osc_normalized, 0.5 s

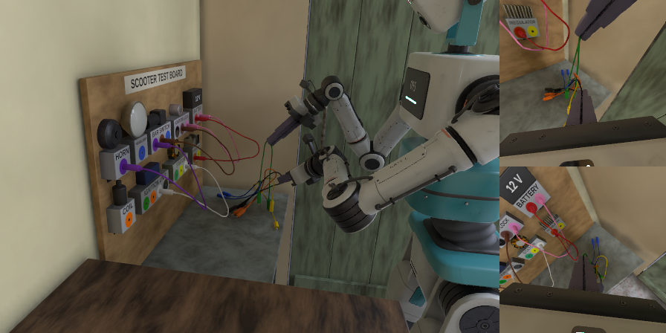R 493 -292 999, 69 -7 -72, -59 -64 -50, 2. L 447 -260 877, 56 -64 -52, -63 -74 24, 2. Base. Camera 372 908 1320, 15 -93 -33, -98 -17 3

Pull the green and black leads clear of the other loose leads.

[0.008, 0.023, 0.038, 0.009, -0.040, -0.054, 1.00, 0.009, -0.015, -0.137, 0.017, 0.020, -0.008, 1.00, 0.000, 0.000, 0.000]
